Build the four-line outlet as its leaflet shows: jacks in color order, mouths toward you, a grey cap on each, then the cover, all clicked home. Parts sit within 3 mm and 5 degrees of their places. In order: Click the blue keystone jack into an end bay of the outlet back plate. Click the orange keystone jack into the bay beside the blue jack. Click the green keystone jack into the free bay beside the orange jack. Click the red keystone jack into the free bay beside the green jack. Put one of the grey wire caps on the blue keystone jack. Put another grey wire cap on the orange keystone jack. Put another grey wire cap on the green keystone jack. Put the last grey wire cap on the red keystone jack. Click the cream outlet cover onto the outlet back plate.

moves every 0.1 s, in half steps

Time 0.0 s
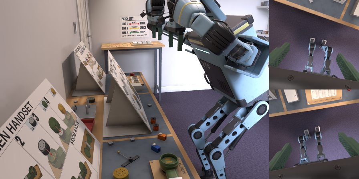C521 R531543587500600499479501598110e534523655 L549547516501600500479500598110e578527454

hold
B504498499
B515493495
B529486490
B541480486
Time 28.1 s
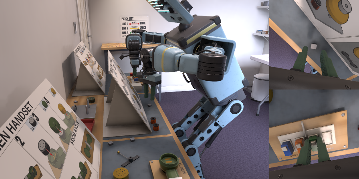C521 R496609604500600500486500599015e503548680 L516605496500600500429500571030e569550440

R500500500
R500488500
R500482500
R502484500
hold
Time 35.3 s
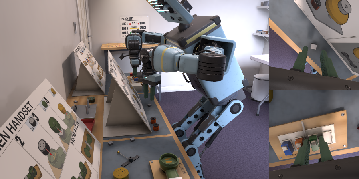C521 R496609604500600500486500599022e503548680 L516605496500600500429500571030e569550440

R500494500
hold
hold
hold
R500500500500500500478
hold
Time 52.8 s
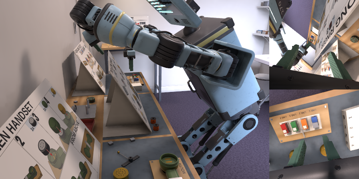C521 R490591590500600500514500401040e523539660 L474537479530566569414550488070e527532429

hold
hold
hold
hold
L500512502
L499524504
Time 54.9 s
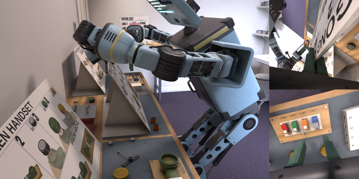C521 R490592590500600500514500401040e523539660 L474555480530566569414550488003e528542423

L500494500
L500480500
L500454500e499470512
L502428500
L517422492
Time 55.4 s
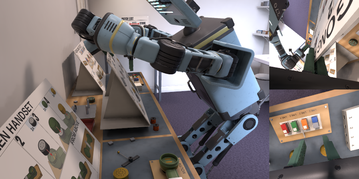C521 R490591590500600500514500401040e523539660 L474544480530567569414550489003e528536425

L543436476
L567456457
L579478448
L584490447
L586494447e570512435
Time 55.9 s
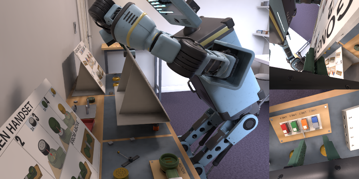C521 R490591590500600500514500401040e523539660 L494535468529566569414550488003e541535412

L585492449e574506443
L586492447500500500500
L584492447
L583492449
L578494452
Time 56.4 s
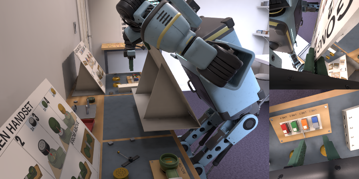C521 R490592590500600500514500401040e523539660 L517533454529567569414550488003e561539398

L567494457
L552496468
L537498476
L520496486
hold
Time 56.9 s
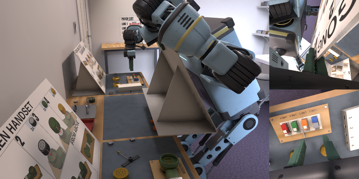C521 R491591590500600500514500401040e523539660 L528533448530565570414550490003e572542394

L500496498
hold
hold
R504500484500500500489
R507500465500498500500
R510500435500492500500
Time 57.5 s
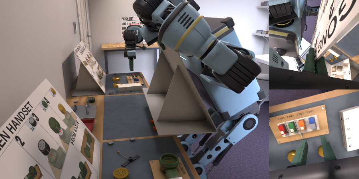C521 R491591587500600500515500401029e521538657 L528533448530565570414550490003e572542394

R515500409500488500500
R518500389500484500500e436472410
R521500377500480500500e436472395
R521500375500478500500e442478386
R522502373500476500500e450484380
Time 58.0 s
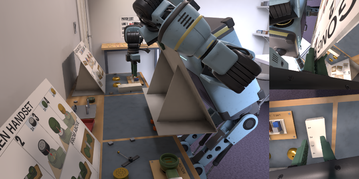C521 R496591556500600500531500405029e504532632 L528533447530565570414550490003e572542394

R521500377500478500500e460490381
R519500383498480500500e472496383 L500498498
R514502403498484500500e484496407
R512500420498488500500
R507498446500494502500
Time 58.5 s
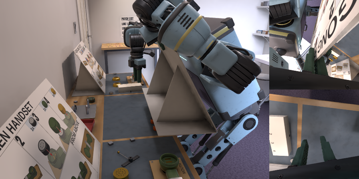C521 R501592526500600500547500412029e497530603 L528533447530565570414550490003e572542394

R507500465500496502500
R502500482
hold
hold
hold
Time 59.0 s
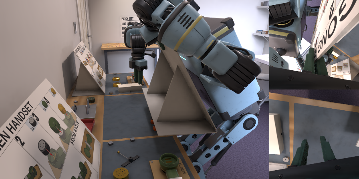C521 R502592521500600500548500413029e497530598 L528533448530565570414550490003e572542394

hold
hold
hold
B501503500
B501506500
B502510500
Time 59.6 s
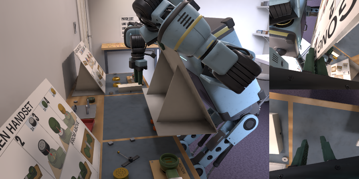C521 R502592520500600500548500412029e497530596 L527533446530566569414550490003e572542392

B503513500
B503516500
B503519500
B504522500
B505524500
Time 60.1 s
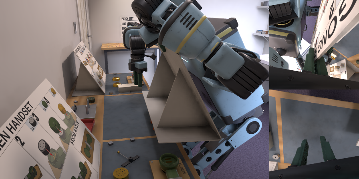C521 R501591509500600500548500412029e497530587 L527532435530566569414550490003e571542383

B506526500
B506529500
B506531500
B507533501
B507534501
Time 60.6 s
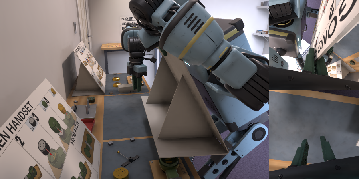C521 R500591492500600500549500413029e495530570 L526532418530566570414550490003e570542366

B507536500
B508536500
B508538500
B508538500
B508539500
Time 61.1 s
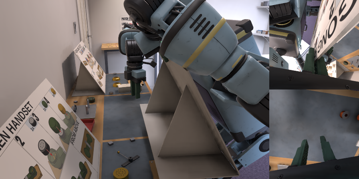C521 R498592471500600500549500413029e494530549 L524533397530565570414550490003e569542345

B508539500
B507538500
B507537500
B507536501
B508536501
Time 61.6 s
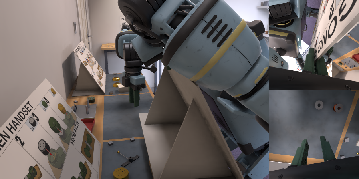C521 R497592449500600500549500413029e493530528 L523533375529565570414550490003e567542324

B507534500
B507532500
B506530500
B506529500
B505526500
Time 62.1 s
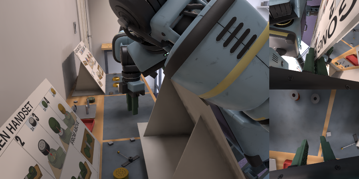C521 R496592432500600500549500413029e491530509 L522533358529565570414550490003e566542306

B505523500
B504521500
B504518500
B503515500
B502512500
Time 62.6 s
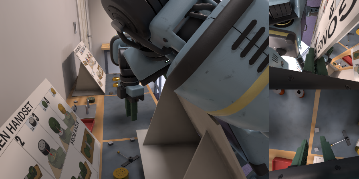C521 R495592421500600500549500413029e490530498 L521533347530565570414550490003e565542294

B502509500
B501505500
hold
hold
R503518503 L500496502500500500500
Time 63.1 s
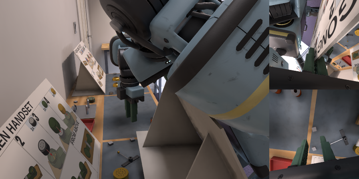C521 R495592420500600500549500413029e490530496 L521532346530565570414549490003e565542292

R503538503 L500498500
R501558502
R500570500
R500568500 L500498500
R501558502
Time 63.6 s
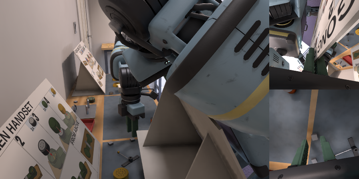C521 R496609420500600500549500413029e488538495 L521532346530565570413549491003e565542292

R502542500
R500526500498500500471
R500512500
R500502502500500500500
R500500500
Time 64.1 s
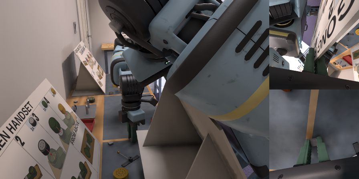C521 R496614420500600500549500413015e487542495 L521532346530565570413549491003e565542292

R500496500
R500482500
R500460502
R501432513500496500500e510456519
R502414533500490500500
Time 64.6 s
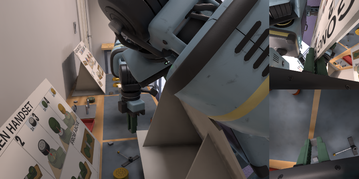C521 R496602422500600499551500414015e488536497 L521532345530565570413549491003e565542292

R502434573500484500500
R500464614500480498500
R499486632500478498500
R501498634500476498500
R502502635502474499500e554514636
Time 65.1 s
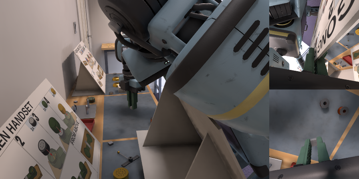C521 R496595454500600499567499426015e495535528 L521532346530565570413549491003e565542292

R502502635502474499500
R500500636500472500500
R500502636500472500500
R501502634500470500500
R500502636500470500500
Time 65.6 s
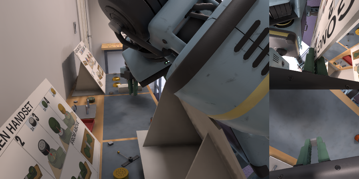C521 R496595492499600499584500446015e519543562 L521532346530565570413549491003e565542292

R498502636502470500500
R499502634502468499500
R498502636502468500500
R498502636500470500500
R498502638500472500500
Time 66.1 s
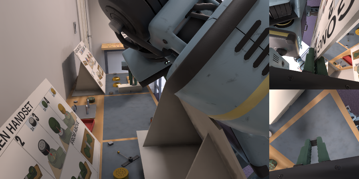C521 R496595529500600499596500473015e551554578 L521532346530565570413549491003e565542292

R498502638502472500500e579532512 Le498498500
R498500638502472500500
R496500637502472500500
R497502640502474500500
R497502640501476502500e529512499
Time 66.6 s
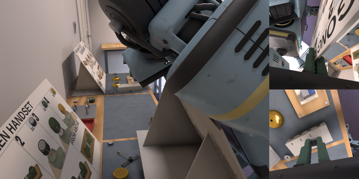C521 R496595567500600499600500498015e568560580 L521532346530565570413549491003e565542292

R497502633501478502500e515510500
R498506628502482500500e502500500
R499514607504486499500e494496500
R498520586504488501500e494498500
R497528551
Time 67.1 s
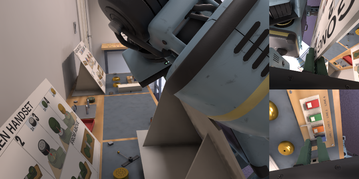C521 R496598595500600499599500513015e569561580 L521533346530565570413549491003e565542292

R499530520502498500500
R499520506
hold
hold
hold
R507502504
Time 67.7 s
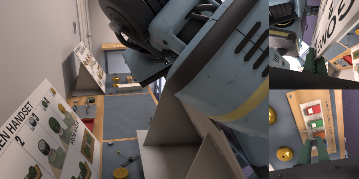C521 R496602597500600500599500513015e569561580 L521532346530565570413549491003e565542292

R513504507
R511506507
R503506503
R500506500
R498506500
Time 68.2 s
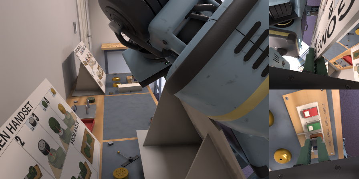C521 R497603598500600500599500513015e571562580 L521532346530565570413549491003e565542292

R500506500
R500508500
R500508500
R500508500
R500508500
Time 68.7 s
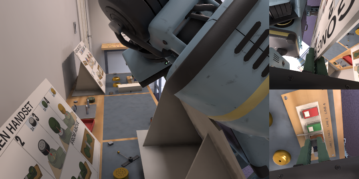C521 R497605598500600500599500513015e571562580 L521532346530565570413549491003e565542292

R500508500
hold
hold
hold
R502504500498500500514
R502500500498500500507
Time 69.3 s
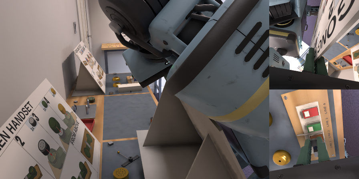C521 R497605598500600500599500513015e571562580 L521532346530565570413549491003e565542292

hold
R500496500
R500480498
R498462491502498500507
R494456457502490500500
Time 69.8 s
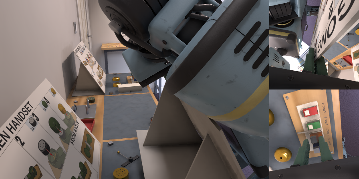C521 R497601597500600500599500514028e571561580 L521532346530565570413549491003e565542292

R490458417500480498500e488500499
R490474388500472498500e484502500
R487490373500466500500e484498500
R487500365498462500500e473492499
R486500362498460500500e461484500
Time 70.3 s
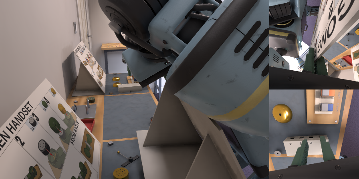C521 R494595566500600500592500540029e566560580 L521532346530565570413549491003e565542292

R485500364498458500500e448480495
R485500364498456500500
R485500364498452500500
R485502364500450500500
R486500362500450500500
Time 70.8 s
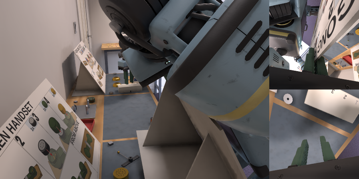C521 R489595529500600501566500575029e547553577 L521532346530565570413549491003e565542292

R485500364498450500500e397462459
R483500364498450500500e392460447
R483500366498450500500e389464432
R485500366498448500500e392468421
R485498366500448500500e397470410
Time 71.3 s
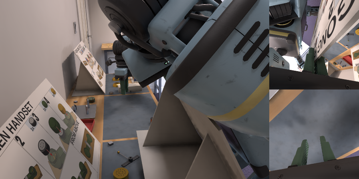C521 R485595491500600500523500597029e518544560 L521532346530565570413549491003e565542292

R484500362500450502500e403472396
R483500364498452501500e415478389
R483500364498452500500
R483500364498454500500
R482500363498456501500
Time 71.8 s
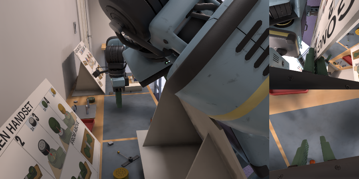C521 R481595453501600500477500597029e495539528 L521532346530565570413549491003e565542292

R481500365500458502500e461492370
R482502367500462502500
R485504374498466501500
R487520399498474500500
R488536427500480502500
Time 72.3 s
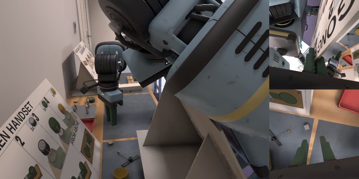C521 R477597419501600500446500584029e488540495 L521532345530565570413549491003e565542292

R491540465500488502500
R496534491498492501500
R498518501498496501500
R498506501
hold
